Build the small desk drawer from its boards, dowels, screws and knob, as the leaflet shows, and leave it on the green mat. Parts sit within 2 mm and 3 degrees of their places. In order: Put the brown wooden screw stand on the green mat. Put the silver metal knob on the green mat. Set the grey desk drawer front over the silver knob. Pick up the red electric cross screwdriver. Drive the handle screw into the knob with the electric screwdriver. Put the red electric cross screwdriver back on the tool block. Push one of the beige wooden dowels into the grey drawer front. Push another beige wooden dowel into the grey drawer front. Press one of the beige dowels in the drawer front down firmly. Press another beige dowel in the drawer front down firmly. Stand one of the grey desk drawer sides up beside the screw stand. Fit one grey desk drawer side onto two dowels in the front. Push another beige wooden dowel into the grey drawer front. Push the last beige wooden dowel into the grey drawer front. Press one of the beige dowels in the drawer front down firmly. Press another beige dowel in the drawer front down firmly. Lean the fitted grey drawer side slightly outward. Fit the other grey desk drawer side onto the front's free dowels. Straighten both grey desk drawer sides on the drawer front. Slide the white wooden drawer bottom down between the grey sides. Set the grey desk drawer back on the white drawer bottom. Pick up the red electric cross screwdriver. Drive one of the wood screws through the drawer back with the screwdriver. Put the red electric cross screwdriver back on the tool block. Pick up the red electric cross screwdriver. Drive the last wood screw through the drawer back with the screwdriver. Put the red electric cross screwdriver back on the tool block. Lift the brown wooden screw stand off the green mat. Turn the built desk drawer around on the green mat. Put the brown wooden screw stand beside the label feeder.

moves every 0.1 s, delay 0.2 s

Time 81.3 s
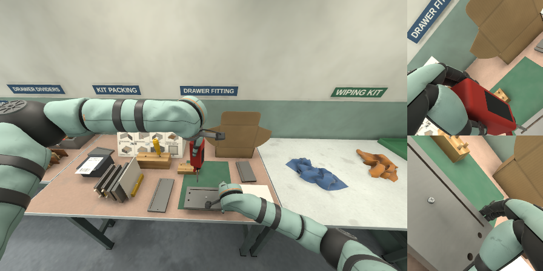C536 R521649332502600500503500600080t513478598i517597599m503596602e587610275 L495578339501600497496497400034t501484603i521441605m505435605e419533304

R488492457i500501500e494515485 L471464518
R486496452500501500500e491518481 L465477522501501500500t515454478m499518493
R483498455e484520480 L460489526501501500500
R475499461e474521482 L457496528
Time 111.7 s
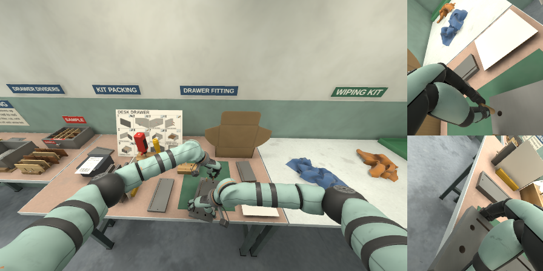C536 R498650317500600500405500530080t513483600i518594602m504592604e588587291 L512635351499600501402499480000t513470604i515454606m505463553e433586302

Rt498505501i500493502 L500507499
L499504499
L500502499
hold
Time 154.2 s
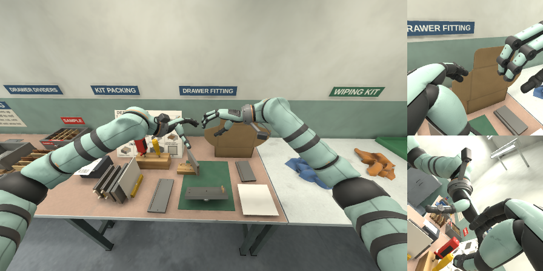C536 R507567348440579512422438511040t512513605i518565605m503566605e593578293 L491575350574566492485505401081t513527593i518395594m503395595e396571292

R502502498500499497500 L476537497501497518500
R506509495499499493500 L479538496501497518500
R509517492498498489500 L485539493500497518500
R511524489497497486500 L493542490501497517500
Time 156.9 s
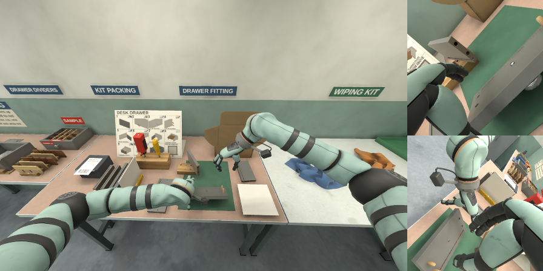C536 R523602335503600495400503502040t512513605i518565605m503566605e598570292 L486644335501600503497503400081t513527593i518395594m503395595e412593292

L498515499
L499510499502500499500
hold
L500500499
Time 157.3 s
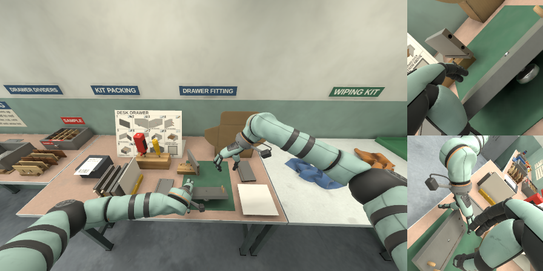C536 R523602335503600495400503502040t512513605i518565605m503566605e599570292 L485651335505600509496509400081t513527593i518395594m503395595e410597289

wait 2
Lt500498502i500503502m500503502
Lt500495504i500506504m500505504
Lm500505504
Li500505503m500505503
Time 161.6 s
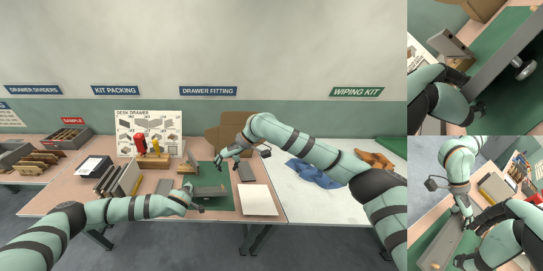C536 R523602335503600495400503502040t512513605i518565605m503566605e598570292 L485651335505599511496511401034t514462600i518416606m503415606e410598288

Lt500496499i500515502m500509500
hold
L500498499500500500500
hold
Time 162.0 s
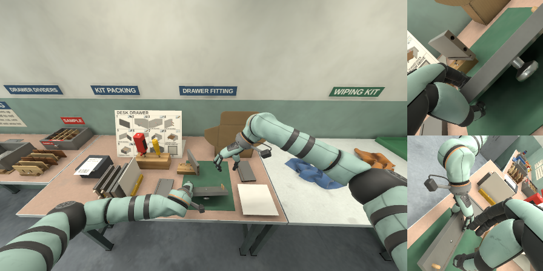C536 R523602335503600495400503502040t512513605i518565605m503566605e598570292 L485650336505599513497513401031t514462600i518419607m504419606e410598288

L500500498m500507499
Lt499497500
hold
Lt500499500i500506501m500502500
Lt501500499i500499500m500499500
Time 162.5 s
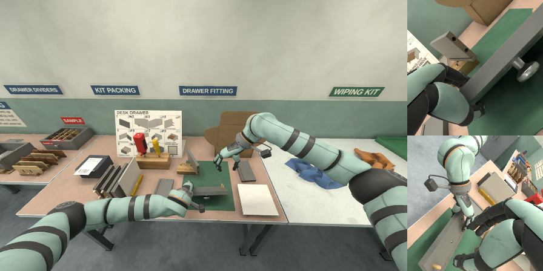C536 R523602335503600495400503502040t512513605i518565605m503566605e598570292 L485650336505599514497514401027t513461600i518421607m504422605e410598288

Lt501501500m500499501
Lt500502500i500499500m500498501
Lt500502500i500499500m500498501
Lt500503500i500498499m500497500
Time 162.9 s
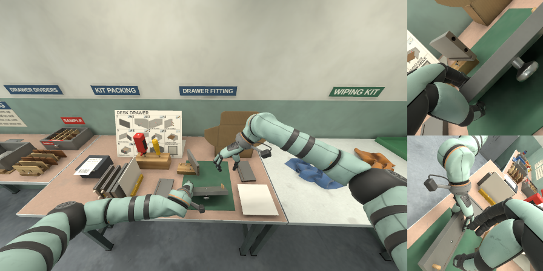C536 R523602335503600495400503502040t512513605i518565605m503566605e598570292 L485650336505599514497514401031t513462601i518418607m504420605e410598288

Lt500521503i500489495m500491500
Lt500541503i500482490m500484496
Lt501550498i500475484m500483493
Lt501552485i500481486m500484489
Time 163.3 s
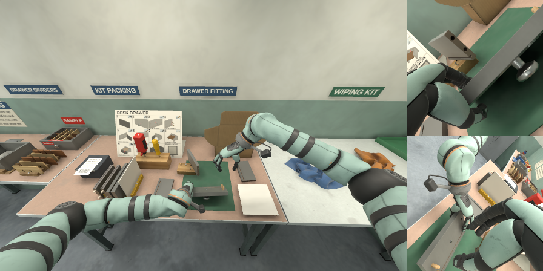C536 R523602335503600495400503502040t512513605i518565605m503566605e598570292 L485650336505599513497513401041t513469602i518416606m504415606e410598288

Lt500528488m500486488
hold
Lt497504496
Lt499501499
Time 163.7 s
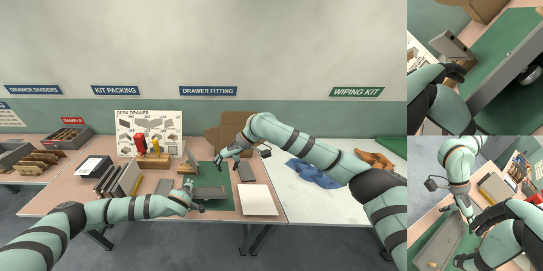C536 R523602335503600495400503502040t512513605i518565605m503566605e598570292 L485650336505599513497513401081t514523598i518391591m504394595e410598288

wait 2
Lm500502502
Lt500499500m500503503
Lm500504504
Lm500503503
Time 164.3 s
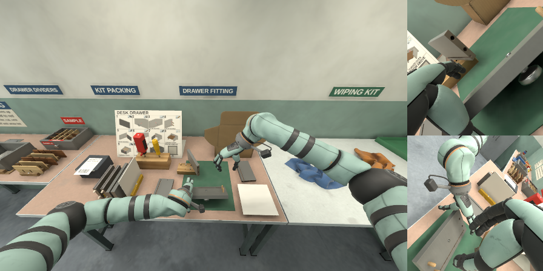C536 R523602335503600495400503502040t512513605i518565605m503566605e598570292 L485650336505599513497513401081t513527594i518390590m504390591e410598288

hold
Li500501501
Li500503503
Li500504504
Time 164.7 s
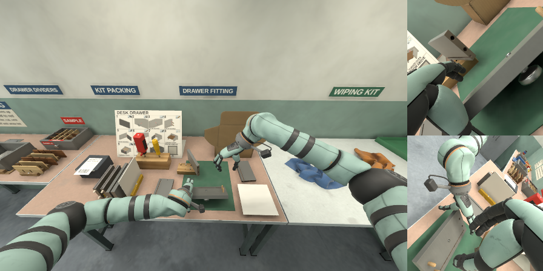C536 R523602335503600495400503502040t512513605i518565605m503566605e598570292 L485650336505599513497513401081t513526594i518390590m504394595e410598288

Li500504503
hold
hold
L500491497497500500500
L500483496496501500500
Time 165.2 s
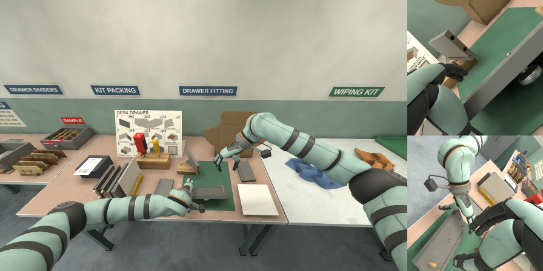C536 R523602335503600495400503502040t512513605i518565605m503566605e598570292 L485650336505599513497513401081t513526594i518395594m504394595e410598288

L500475497
L500471498
L500480499
L500492499
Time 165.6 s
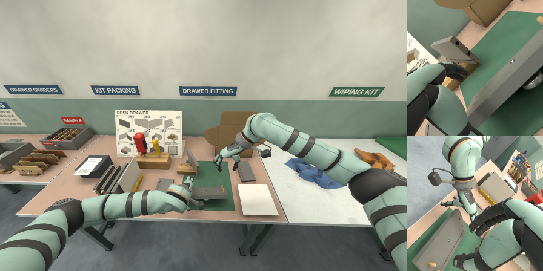C536 R523602335503600495400503502040t512513605i518565605m503566605e598570292 L485644335505599509496509401081t513526594i518395594m504394595e409596289

hold
hold
R494508499501500500500t500504500i500498500m500497500 L497495506500504501500t500499501i500501501m500504502
R488518499t500506500i500495500m500495500 L495490513500509501500t500494504i500507505m500509506e492482507
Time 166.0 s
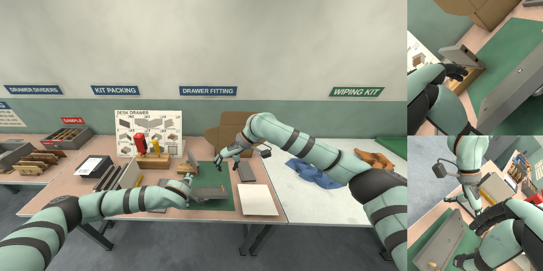C536 R523602335503600495400503502040t512513605i518565605m503566605e598570292 L485639335505599509496509401081t513526594i518395594m504394595e409594290

R482528499501500501500t500506500m500495500 L493487519499513501500t500489507i500511508m500513508e488475508
R478534499502500501500t500505500i500495500m500495500 L491484523499516501500t500490506i500511507m500512507
R476537499503501501500t500505500i500495500m500495500 L490482525499518501500t500493504i500512507m500512505
R476537499t500505500i500495500m500495500 L491482525499518501500t500496502i500512504m500512502
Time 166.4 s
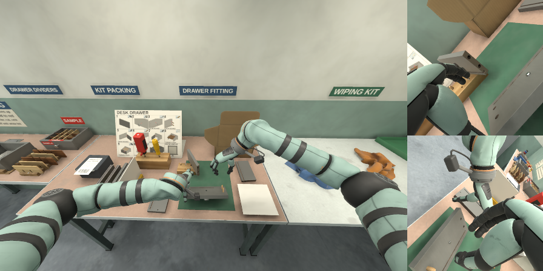C536 R518610335503600496400503502031t513517605i517561605m503562605e595575293 L484636340504600508484508402081t513521597i518401598m504402601e406587293

R479534499502500501500t500505500i500495500m500495500 L493483525499518501500t500496502i500512503m500511501
R482529499502500502500t500505500i500495500m500495500 L495484525500518501500t500495502i500512501m500512500
R486521499t500505500i500495500m500495500 L499487525500518502500t500491502i500507499m500512500
R491514498t500505500i500495500m500495500 L502490525499518502500t500489502i500504498m500512500
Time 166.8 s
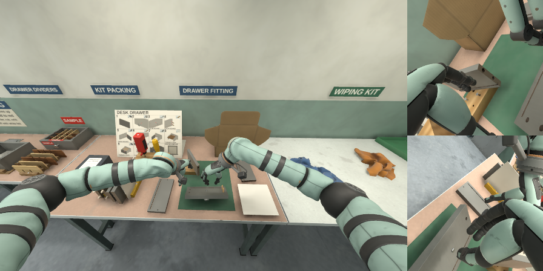C536 R508627336502600498400502503020t513523605i517555605m503556605e587586293 L480629351504600505457506410081t513513602i518417606m504417605e402576295

R496507499501500500500t500505500i500495500m500495500 L506492525499518501500t500491501i500507499m500505500
Rt500506500i500495500m500495500 L509493525500519501500t500489500i500504500m500504500
Rt500506500i500495500m500495500 L510495524500519502500t500488500i500505500
Rt500506500i500494500m500495500 L511496524500518502500t500498500i500502500
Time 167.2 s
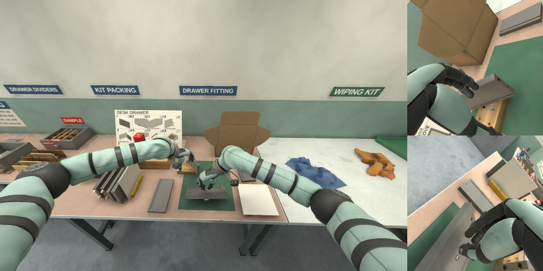C536 R503634336500600499400500503008t513529605i517549605m503550605e583590292 L481625363503600502434504425061t513502604i518426605m504430605e407570299

Rt500502499i500497500m500499500 L511496521500516501500t500491500i500509499m500504499
Rt500507498i500495498m500497499 L510496518500514501500t500496500i500502500m500501500
Rt501511496i500492497m500496498 L507497513501511501500t500492500i500504500m500502500
Rt501514495i499491496m500495498 L504498508501508501500t500499500i500498501m500498501
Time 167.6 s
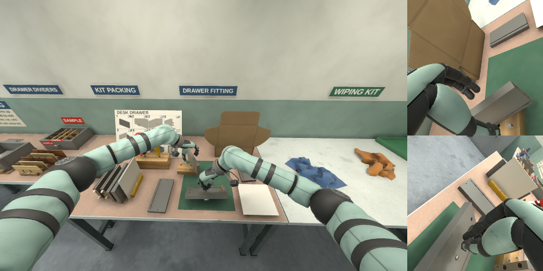C536 R503634335500600500400500503000t513534605i518544606m503544605e583590292 L485624374502600500416502445048t513493605i518432605m504433605e420571304

Rt501505499i499496499m500499500 L502498503i500498500m500499500
Rt501503499i499497499
hold
Ri500497499
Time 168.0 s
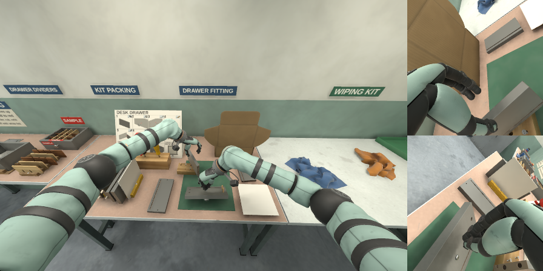C536 R503634335500600500400500503000t512537604i518543606m503542605e583590292 L487623378501600500410501456043t513488605i518433606m504433605e430572306

hold
hold
R501508498
R501517497
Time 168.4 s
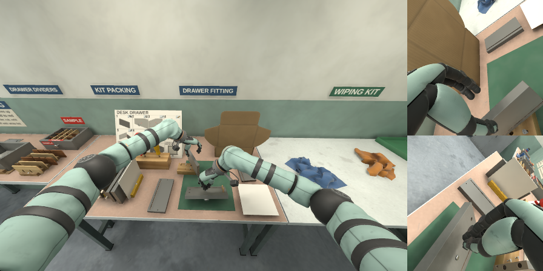C536 R503634335500600500400500503000t512536604i518544606m503543605e583590292 L487623379501600501410501456044t513489605i518432605m504433605e430572306

R500515497
R500507496
R500502494
R501501493i500497499
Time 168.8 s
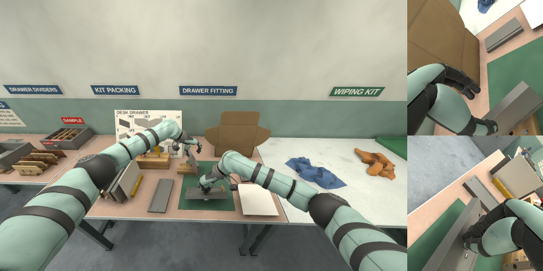C536 R503640335500600499400500503000t512537604i518544606m503543605e582593290 L487623379501600501410501455044t513489605i518432605m504433605e430572306

R501500493
R500500493t500503499
R500501493
R500501493
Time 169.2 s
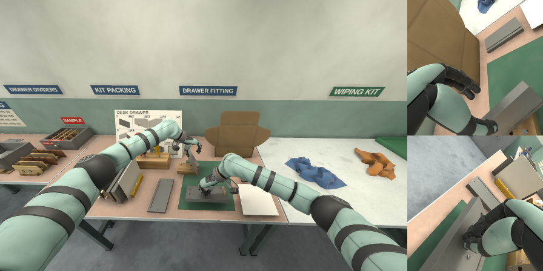C536 R504641332500600500400500503000t512537604i518544606m503543605e584594289 L487623379501600501410501455044t513489605i518432605m504433605e430572306

R500500493
R500500493
R500501494
R500502494
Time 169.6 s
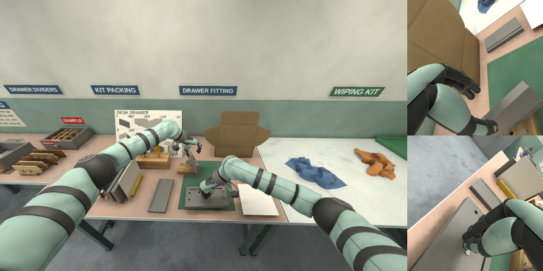C536 R504642330500600500400500503000t512536604i518544606m503543605e585595288 L487623379501600501410501455044t513489605i518432605m504433605e430572306

R500502494
R500502494
R500502494
R500502494
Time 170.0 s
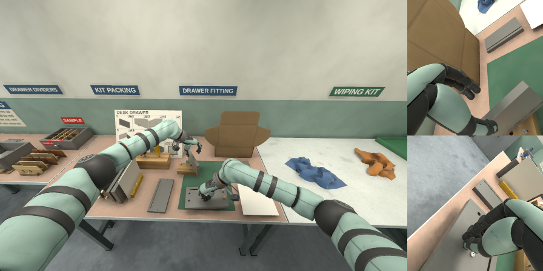C536 R503643327500600500400500503000t512536604i518544606m503543605e586596287 L487623379501600501410501455044t513489605i518432605m504433605e430572306

R501502494
R501503495
hold
R500499498
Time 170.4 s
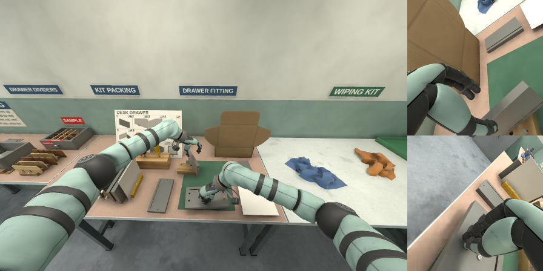C536 R504645325500600500400500503000t512536604i518544606m503543605e587597286 L487623379501600501410501455044t513489605i518432605m504433605e430572306

hold
hold
R500497499
R500494499
R500488499
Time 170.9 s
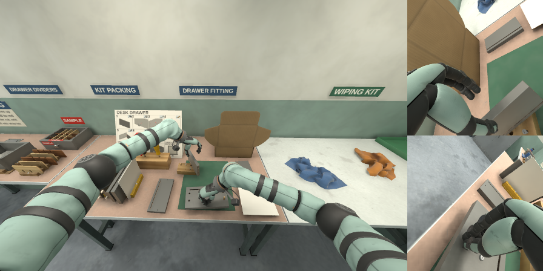C536 R504645325500600500400500503000t512536604i518544606m503543605e587598286 L487623379501600501410501455044t513489605i518432605m504433605e430572306

R500484499t501504499
R499488499
hold
hold
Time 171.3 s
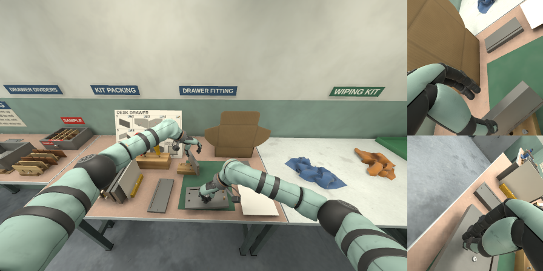C536 R504641325500600500400500503000t512537604i518544606m503543605e588595287 L487623379501600501410501455044t513489605i518432605m504433605e430572306

hold
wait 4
R501486500t500501499i500499499m500501500 L500507497
R502473502t500491501i500508501m500510501 L500516496499500500500
R504461507498501500500t500480501i500519501m500518501 L500525496
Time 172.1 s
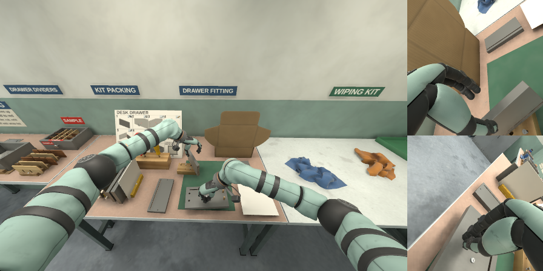C536 R504640325500600499400500503000t512537604i518544606m503543605e588595287 L487624379501600501410501455044t513489605i518432605m504433605e430572306

R507453513497501500500t500477500i500521500m500519500 L501531497
R509450516496501500500t501484499m500514499 L500525498
R509450517496501500500 L500515498
R509450517496501500500i499502499 L500506498
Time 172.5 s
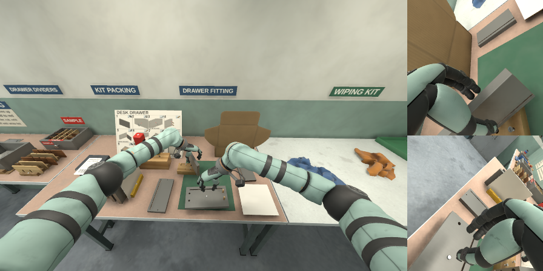C536 R506622329500600497400500504031t512518605i518562606m503561606e589586291 L488636378501600499410500455044t513489605i518432605m504433605e434578305

R509450517496501501500t500499500
R509450517496501501500
R508452516496501500500
R508456515497500500500
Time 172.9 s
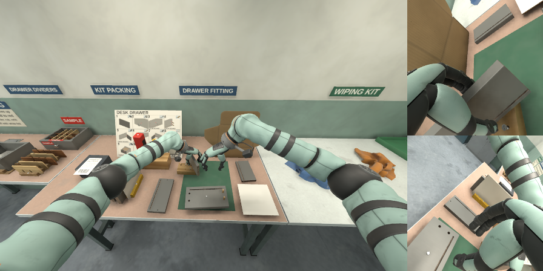C536 R510600337499600490400500506040t513513604i518566605m503565605e589571297 L488639378501600500410500455044t513489605i518432605m504433605e436580305

R507461513497500500500
R505470509498501500500
R503479506
R502489502
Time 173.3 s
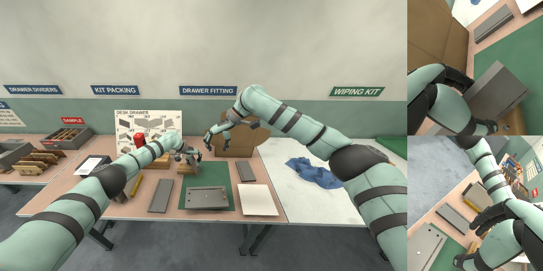C536 R513582344499599485400500506040t513513604i517566605m503566605e586559300 L488639378501600500410500455044t513489605i518432605m504433605e435580305

R501496500500500500500
hold
hold
L500497497t500497500i500503500m500502500
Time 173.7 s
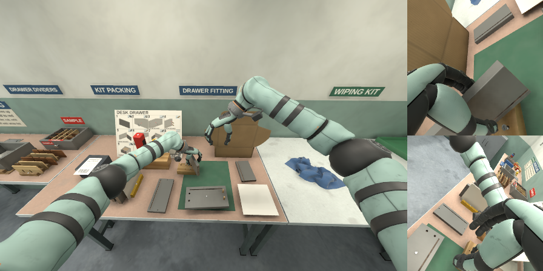C536 R514579345499599485400500507040t513513604i517566605m503566605e585555301 L488639378501600500410500455044t513489605i518432605m504433605e435580305

L501497497t500495500i500505500m500505500
L500497497t500495500i500505500
Lt500495500i500505500m500505500
L500498498t500496500i500505500m500505500
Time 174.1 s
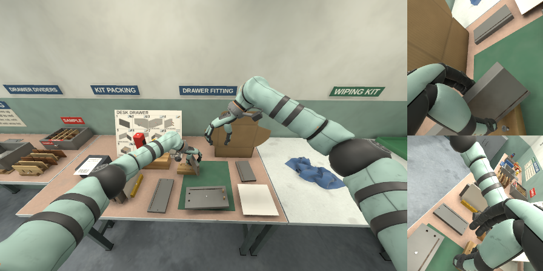C536 R514579345499599485400500507040t513513604i517566605m503566605e585555301 L488639377501600500410500455038t513486605i518436605m504436605e435580305

Lt500496500i500505500m500504500
Lt500496500i500505500m500504500
Lt500495500i500505500m500504500
Lt500495500i500505500m500504500
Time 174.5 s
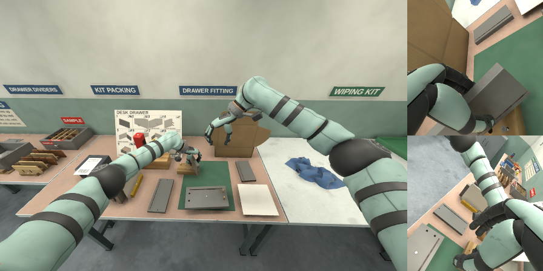C536 R514579345499599485400500507040t513513604i517566605m503566605e585555301 L488639377501600500410500455027t513481605i518442605m504441605e435580305

Lt500495500i500505500m500504500
Lt500495500i500505500m500504500
Lt500495500i500505500m500504500
Lt500495500i500505500m500505500
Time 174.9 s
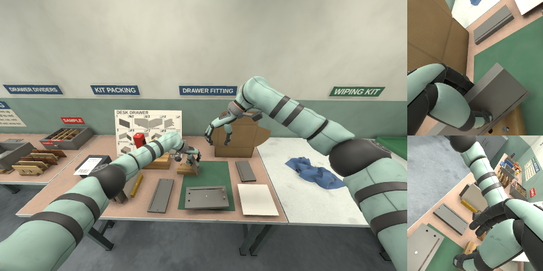C536 R514579345499599485400500507040t513513604i517566605m503566605e585555301 L488639377501600500410500455016t513476605i518448605m504446605e435580305

Lt500500499i500501500m500505500
Lt500497499i500502499m499500500
Lt500492498i500505498m500500499
Lt501487497i500507498m500501499
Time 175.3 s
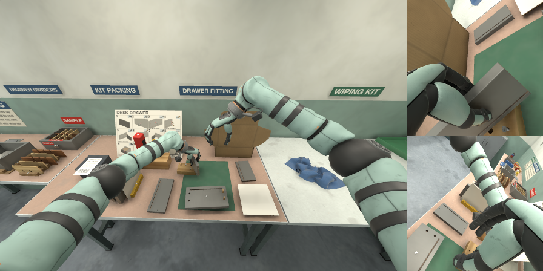C536 R514579345499599485400500507040t513513604i517566605m503566605e585555301 L488639377501600500410500455012t513475605i518450606m504450606e435580305

Lt501485495i499509497m500503498
Lt501486496
Lt501487496m500504498
Li500510497
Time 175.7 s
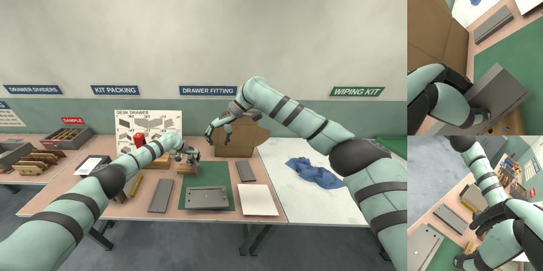C536 R514579345499599485400500507040t513513604i517566605m503566605e585555301 L488639377501600500410500455010t513472605i518450606m503449605e435580305

hold
hold
hold
hold
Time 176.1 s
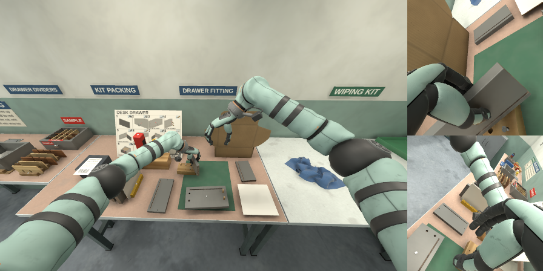C536 R514579345499599485400500507040t513513604i517566605m503566605e585555301 L488639377501600500410500455010t512472605i518451606m503449605e435580305

L500487498
L501475496502501500500
L504473490508503502500e476486500
L508477483513504503500
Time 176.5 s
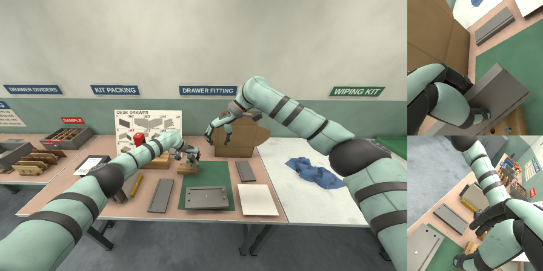C536 R514579345499599485400500507040t513513604i517566605m503566605e585555300 L488635377501600500410501456010t512472605i518451606m503449605e434579305

L510482480515505503500
L510487480516505503500
L511490480516505502500
L511491480516505502500
